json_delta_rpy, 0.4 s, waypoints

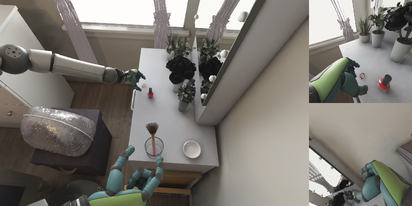R 558 -104 429, 74 61 -27, 63 -77 -1, 34, tips 15 13 124, 15 80 125, 6 44 74, -10 40 66, -21 39 59. L 758 324 35, 33 -37 -87, -70 -71 3, 39, tips 15 -18 125, 15 -100 126, 6 -44 74, -10 -40 66, -21 -39 59. Camera 526 -188 824, 26 42 -87, 86 -51 2

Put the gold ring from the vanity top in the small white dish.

{"right": {"position": {"x": -0.2, "y": 0.5, "z": -0.8}, "rotation": {"roll": 0.1, "pitch": 0.8, "yaw": -0.1}, "thumb": {"thumb_x": 0.1, "thumb_y": -0.2, "thumb_z": 0.0}, "index": {"index_x": 0.0, "index_y": 0.2, "index_z": 0.0}, "middle": {"middle_x": 0.0, "middle_y": 0.0, "middle_z": -0.4}, "ring": {"ring_x": -0.1, "ring_y": -1.1, "ring_z": -1.1}, "little": {"little_x": -0.5, "little_y": 0.0, "little_z": 0.3}}, "left": {"position": {"x": 12.9, "y": 8.5, "z": -0.8}, "rotation": {"roll": 3.1, "pitch": 2.2, "yaw": 4.7}, "grip": 0.34, "thumb": {"thumb_x": -0.1, "thumb_y": -0.4, "thumb_z": 0.0}, "index": {"index_x": 0.1, "index_y": 11.9, "index_z": 0.5}, "middle": {"middle_x": 0.0, "middle_y": 0.0, "middle_z": 1.2}, "ring": {"ring_x": 1.0, "ring_y": 0.0, "ring_z": 0.2}, "little": {"little_x": 0.4, "little_y": 0.0, "little_z": 0.0}}}
